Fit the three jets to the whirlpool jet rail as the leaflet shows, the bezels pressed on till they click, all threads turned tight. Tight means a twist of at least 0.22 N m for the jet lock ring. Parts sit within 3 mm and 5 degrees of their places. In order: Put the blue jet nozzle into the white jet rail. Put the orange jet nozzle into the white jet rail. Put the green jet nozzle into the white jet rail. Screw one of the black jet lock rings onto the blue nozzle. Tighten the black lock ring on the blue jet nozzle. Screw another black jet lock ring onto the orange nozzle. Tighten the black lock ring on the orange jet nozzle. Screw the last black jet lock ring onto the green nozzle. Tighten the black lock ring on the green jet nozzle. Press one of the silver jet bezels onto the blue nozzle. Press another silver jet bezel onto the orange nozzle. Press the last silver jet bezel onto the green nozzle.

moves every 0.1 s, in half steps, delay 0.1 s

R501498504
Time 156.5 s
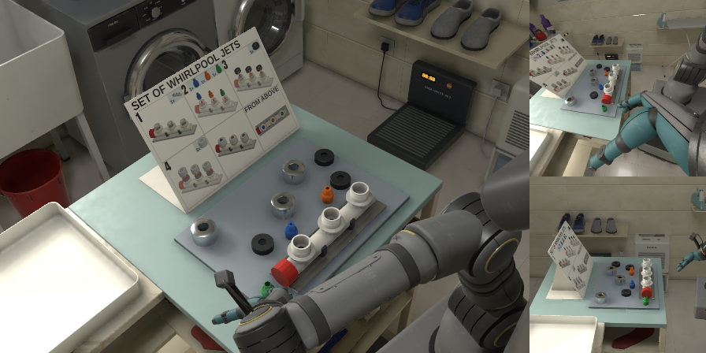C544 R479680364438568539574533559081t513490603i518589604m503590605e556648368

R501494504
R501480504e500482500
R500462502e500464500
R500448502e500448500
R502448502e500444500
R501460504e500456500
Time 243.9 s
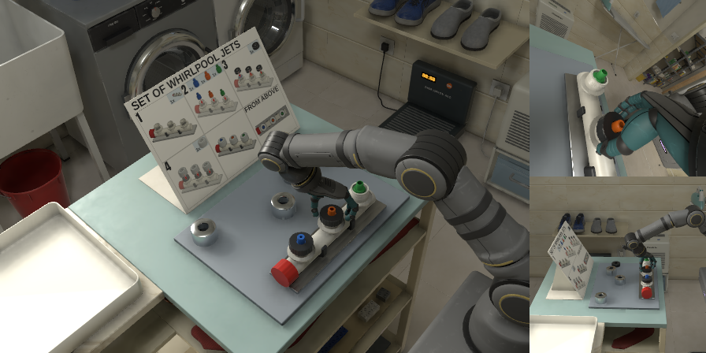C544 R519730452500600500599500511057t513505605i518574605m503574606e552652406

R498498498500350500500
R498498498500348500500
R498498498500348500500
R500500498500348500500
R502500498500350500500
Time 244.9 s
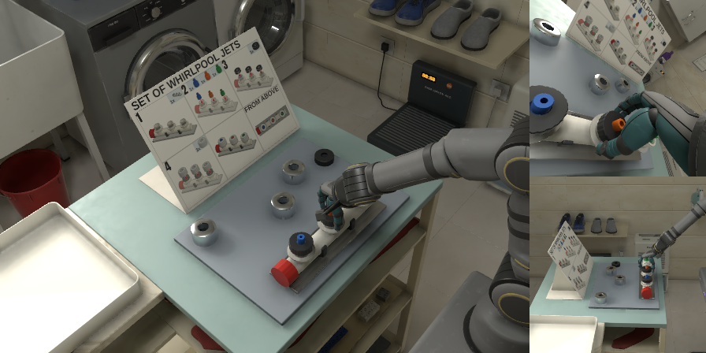C544 R518730451500600500460501591057t513505605i518574605m503574606e581635391

R500498502500434502500
R501498504500442502500
R501496504502450500500
R501498504502454500500
R498498502502454500500e514502522
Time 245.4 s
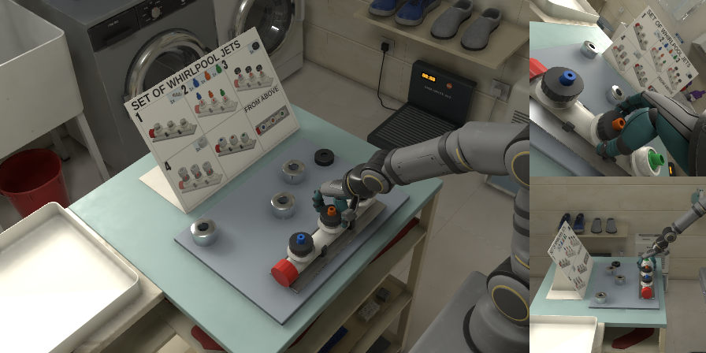C544 R519730451501600499427501569057t513505605i518574605m503574606e584635392

R498500502500454502500
R498498502500446500500
R498498500498420502500
R498498500498390502500
R500498502498366502500
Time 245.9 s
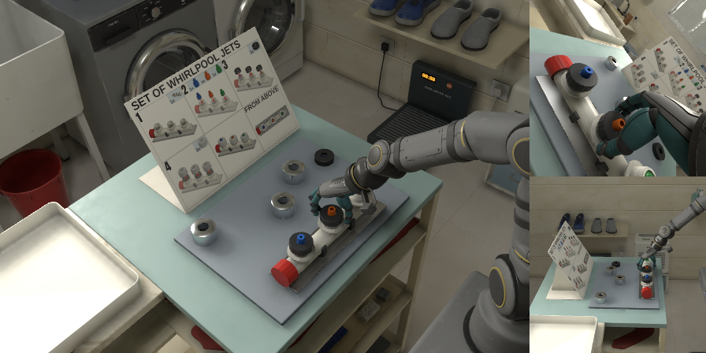C544 R518730451501600500408501538057t513505605i518574605m503574606e586636397

R503496504501354504500
R505498503500350502500
R507500503500348500500
R507504503500348498500
R507504505500348498500
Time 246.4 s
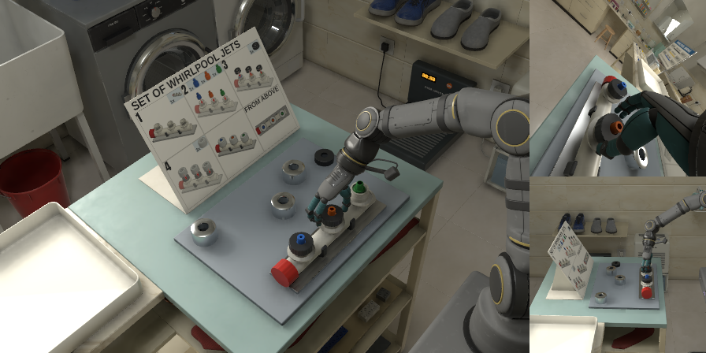C544 R518729451499600500417500443057t513505605i518574605m503574606e588644418

R505504505500348498500
R503504506500350498500
R503504506502350498500
R503502504502358498500
R500502502501394496500
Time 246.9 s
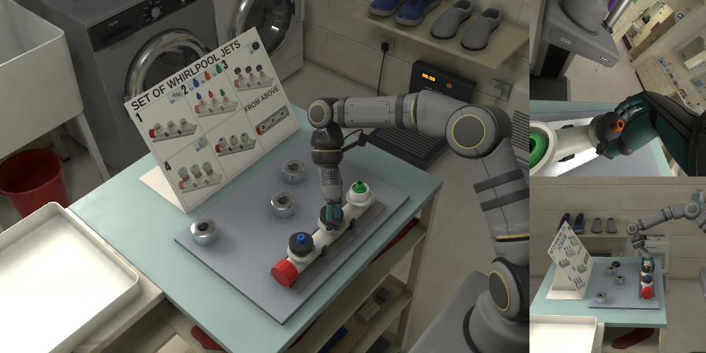C544 R519729452499600500516500401057t513505605i518574605m503574606e574662433

hold
hold
hold
R502498502502498500500
hold
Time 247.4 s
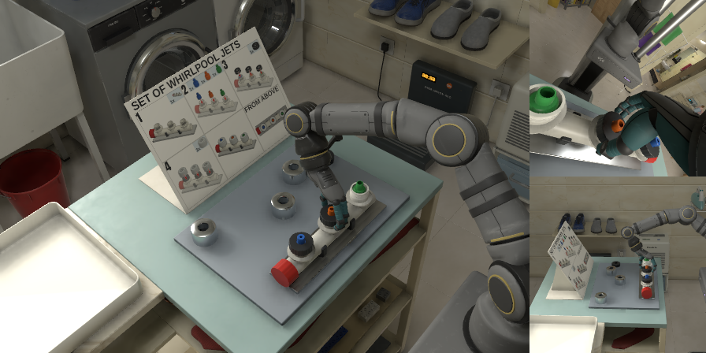C544 R519730452500600500541500409057t513505605i518574605m503574606e569665433

hold
R500500500
R500500500500502500500t500504500i500495500m500495500
R500500500500504500500
R500500500500506500500t500504500i500495500m500495500
R500500500500508500500t500504500i500495500m500495500
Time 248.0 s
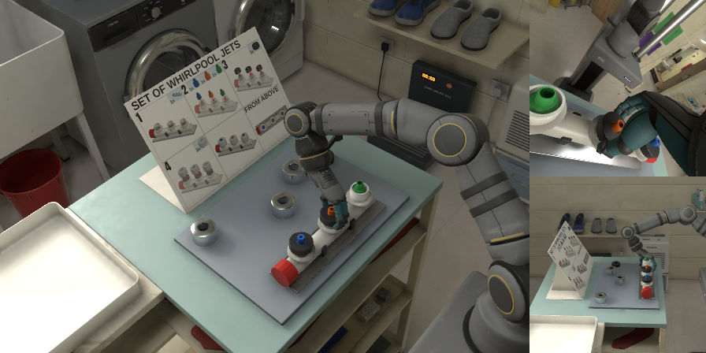C544 R519730452500600500541500409051t513507605i518570605m503571606e569664433

R500500500500512500500t500499500i500495500m500494500
R500498502500514500500i500499500m500499500
R500498502500524500500t500505500i500497500m500499499
R500500502500538500500t500511499i499494499m500497498
R500500500500566500500t501514499i499491499m500495499
